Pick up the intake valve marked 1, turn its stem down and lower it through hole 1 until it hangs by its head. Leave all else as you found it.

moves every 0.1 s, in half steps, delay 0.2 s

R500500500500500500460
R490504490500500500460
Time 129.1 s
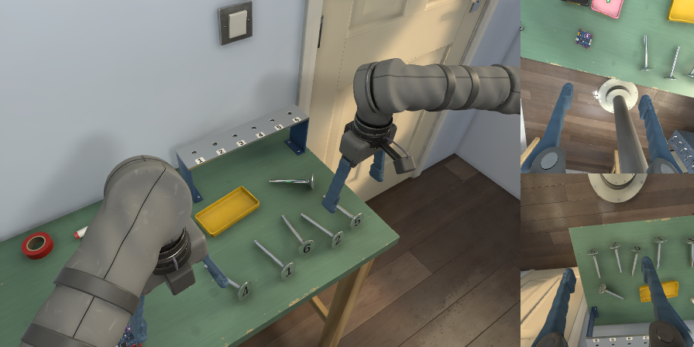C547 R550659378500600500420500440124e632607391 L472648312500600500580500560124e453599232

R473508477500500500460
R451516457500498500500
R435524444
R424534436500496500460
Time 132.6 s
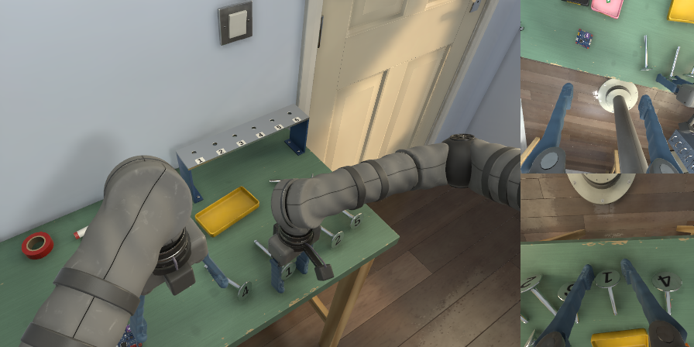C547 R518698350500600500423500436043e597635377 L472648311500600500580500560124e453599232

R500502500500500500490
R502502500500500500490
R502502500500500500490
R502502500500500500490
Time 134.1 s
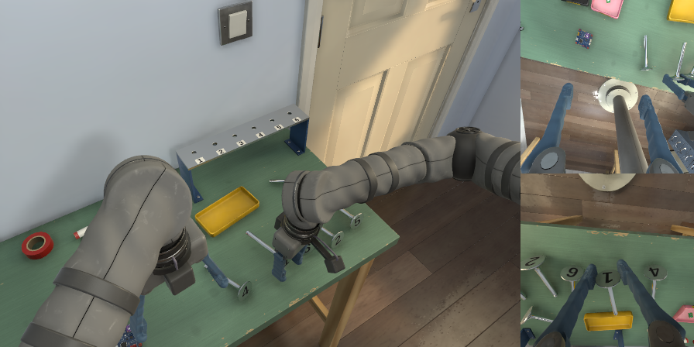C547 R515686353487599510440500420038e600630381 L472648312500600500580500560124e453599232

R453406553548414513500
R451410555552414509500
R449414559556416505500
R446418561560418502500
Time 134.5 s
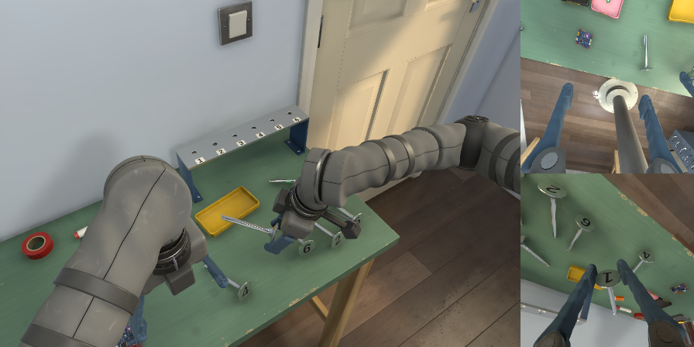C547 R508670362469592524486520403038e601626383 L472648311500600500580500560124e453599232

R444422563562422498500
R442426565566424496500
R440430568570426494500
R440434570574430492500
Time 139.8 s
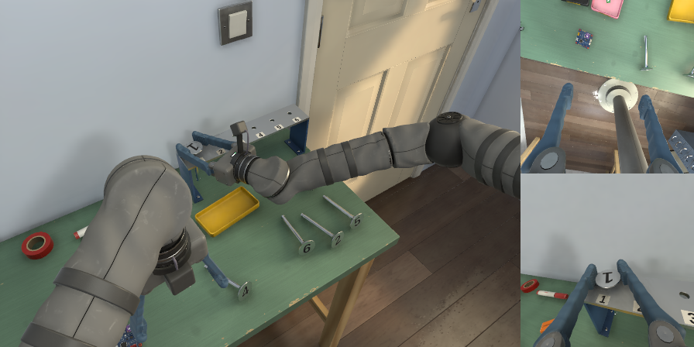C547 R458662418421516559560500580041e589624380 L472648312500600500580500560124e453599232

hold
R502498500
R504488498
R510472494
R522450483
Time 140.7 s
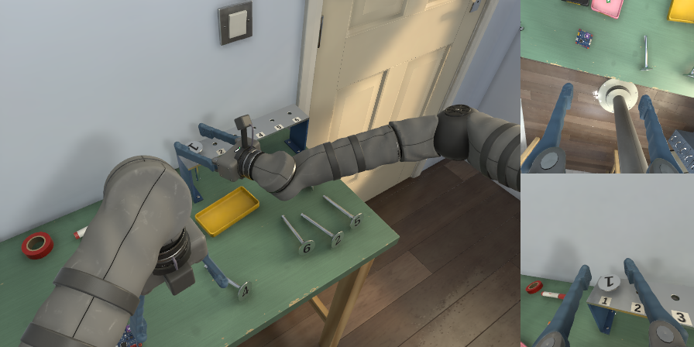C547 R463653414421516559560500580064e596620384 L472648312500600500580500560124e453599232

R543464467
R527480479
hold
hold
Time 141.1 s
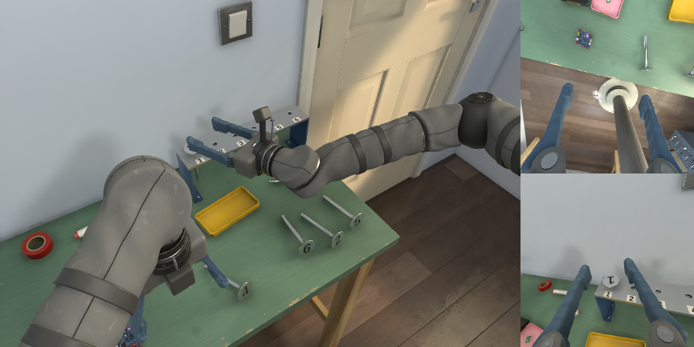C547 R472645408421516559560500580064e604617387 L472648312500600500580500560124e453599232

hold
hold
hold
hold
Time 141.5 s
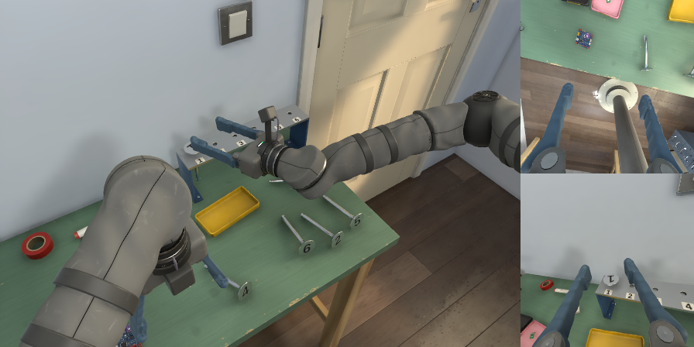C547 R473644407421516559560500580064e604617387 L472648311500600500580500560124e453599232

hold
hold
hold
hold
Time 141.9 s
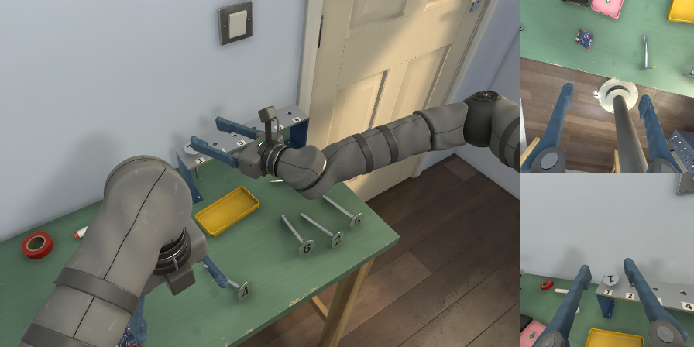C547 R473644407421516559560500580064e604617387 L472648312500600500580500560124e453599232

hold
hold
hold
hold
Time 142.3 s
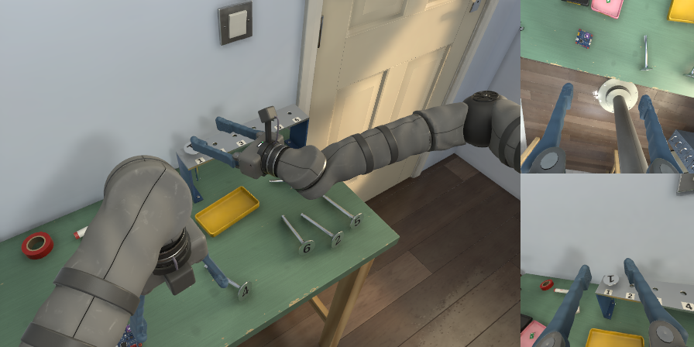C547 R473644407421516559560500580064e604617387 L472648312500600500580500560124e453599232

done
